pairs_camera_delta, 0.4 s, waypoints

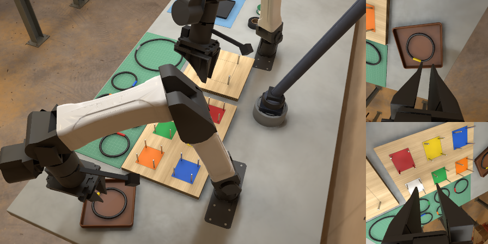R 66 -123 899, -17 81 57, -44 45 -78, 34. L -184 167 750, 1 53 85, -29 81 -50, 17. Camera 815, 1 -61 -79

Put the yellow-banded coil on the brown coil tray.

done
